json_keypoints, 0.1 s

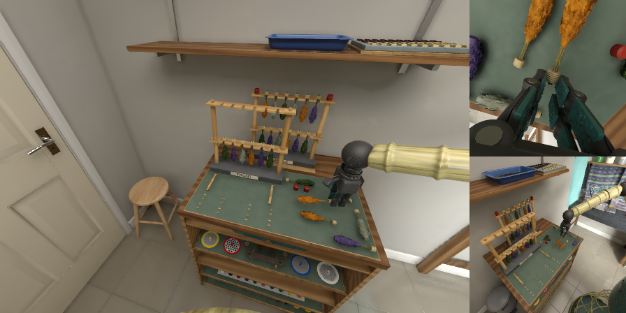R 671 -270 90, 9 -8 -99, 99 11 8, 16. Camera 135 17 647, 78 17 -60, 21 -98 0
{"arm": {"points": [660.7, -260.7, 209.6, 653.5, -272.0, 89.0, 689.2, -267.9, 91.8]}}

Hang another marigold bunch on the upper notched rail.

{"arm": {"points": [654.1, -226.1, 233.9, 659.3, -247.0, 114.6, 692.0, -239.1, 119.5]}}
